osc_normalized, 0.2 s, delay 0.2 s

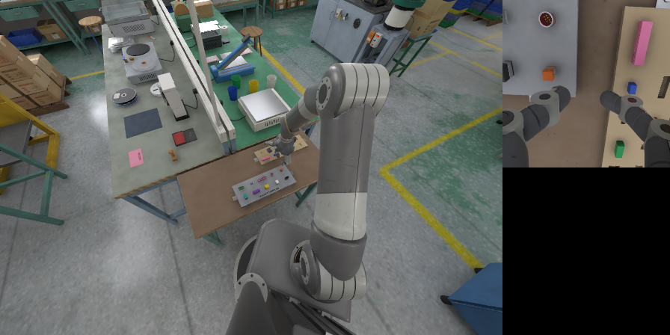R 552 202 79, 0 0 -100, 70 71 0, 32, tips 0 -30 177, 30 125 157, 0 26 178, -30 124 157. Base. Head 20 60. Camera 2 179 884, 47 17 -87, 34 -94 0

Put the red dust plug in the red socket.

[0.248, 0.061, -0.006, 0.000, 0.000, 0.000, 0.59, 0.000, 0.000, 0.000, 0.000, 0.000, 0.000, 0.000, 0.000, 0.000, 0.000, 0.000, 0.000, 0.000, 0.000, 0.000, 0.000, 0.000]
